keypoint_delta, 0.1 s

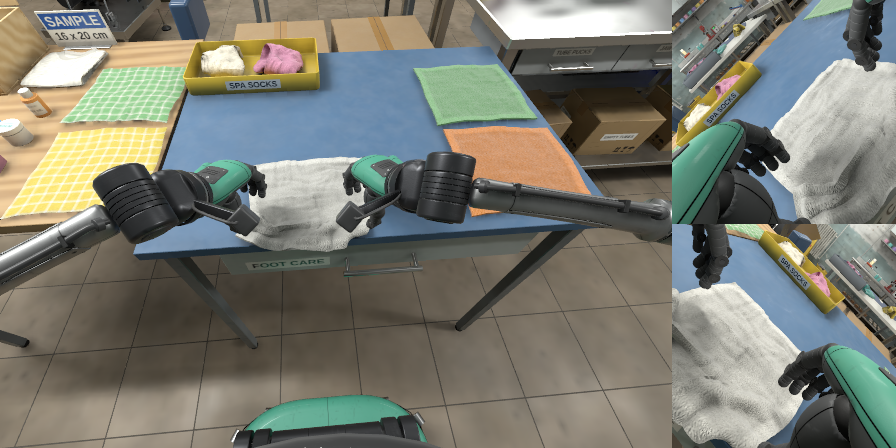R 45 417 332, -7 99 15, -41 -17 90, 58, tips 15 10 124, 21 83 125, 4 83 125, -13 84 121, -28 85 109. L -147 413 320, 6 98 17, -26 18 -95, 58, tips 15 -10 124, 21 -83 125, 4 -83 125, -13 -84 121, -28 -85 109. Base. Head -5 47. Camera 1268, 0 82 57, 100 0 0

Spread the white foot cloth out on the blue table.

R492517516513493477516513471t500500500i500500500m500500500l500500500 L505518518490493465493512476t500501500i500500500m500500500l501500500 B500500500
